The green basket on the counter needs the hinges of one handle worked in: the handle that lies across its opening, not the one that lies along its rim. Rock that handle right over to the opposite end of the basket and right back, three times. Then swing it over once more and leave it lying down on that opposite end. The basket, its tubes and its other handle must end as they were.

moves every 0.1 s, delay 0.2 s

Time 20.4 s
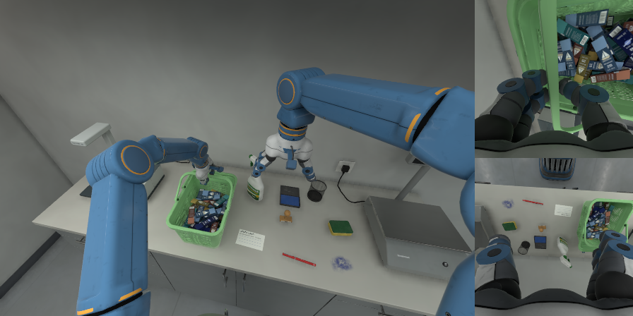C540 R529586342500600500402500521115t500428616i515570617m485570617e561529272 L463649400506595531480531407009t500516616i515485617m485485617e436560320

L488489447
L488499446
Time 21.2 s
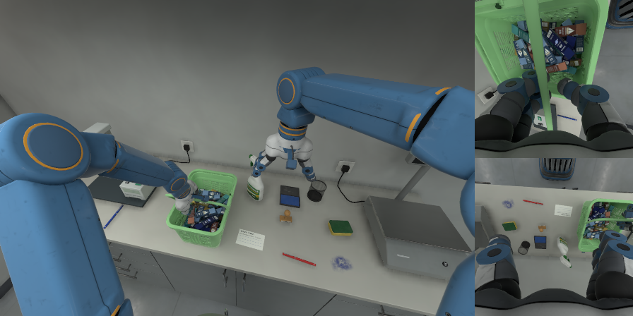C540 R529586342500600500402500521115t500428616i515570617m485570617e561529272 L454653359507595531480531407009t500516616i515485617m485485617e432539300

L499512492
L498512493
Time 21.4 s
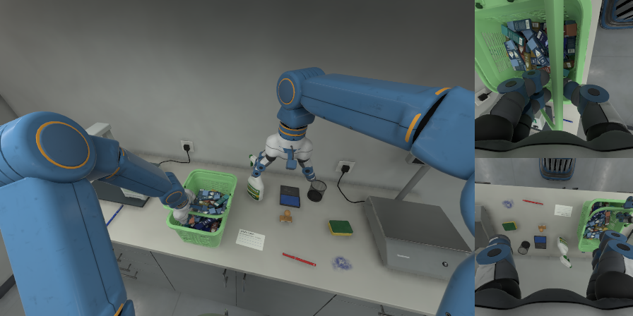C540 R529586342500600500402500521115t500428616i515570617m485570617e561529272 L454656356507595530480531407009t500516616i515485617m485485617e434539301

L499514492
L499515491e548500514
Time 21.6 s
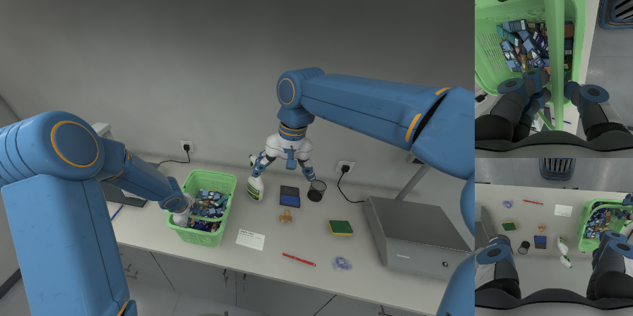C540 R529586342500600500402500521115t500428616i515570617m485570617e561529272 L454658355507595530480531407009t500516616i515485617m485485617e437540303

L499517491e562505517
L498519493e555514519
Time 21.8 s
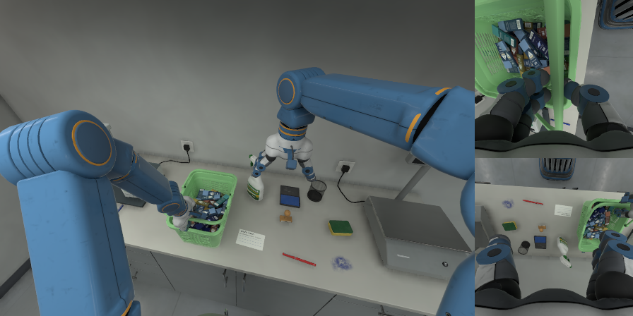C540 R529586342500600500402500521115t500428616i515570617m485570617e561529272 L454663353507595530480530407009t500516616i515485617m485485617e447540306

L497518494e536516515
L497513497t500502500i500498500m500498500e519513511
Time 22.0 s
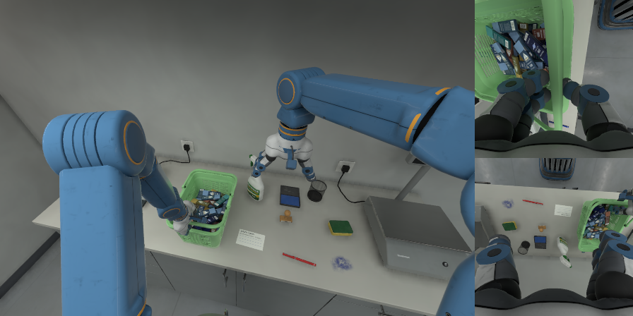C540 R529586342500600500402500521115t500428616i515570617m485570617e560529272 L453666352507595530480531407009t500516616i515485617m485485617e459542310

L498508498t500508500i500493500m500492500e509508506
Lt500514502i500490500m500490500e504505504
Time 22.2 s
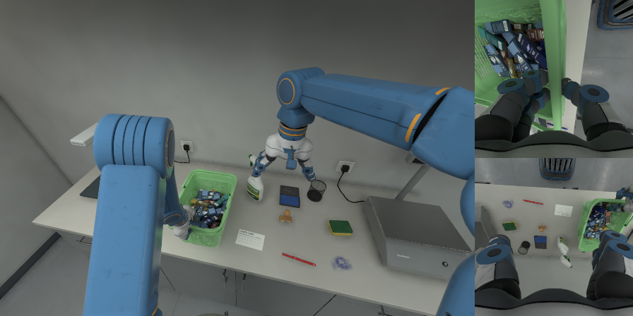C540 R529586342500600500402500521115t500428616i515570617m485570617e560529272 L452669351507595530480531407007t500515615i515485617m485485617e463545312

Lt500514501
L500500501t500507500i500494500
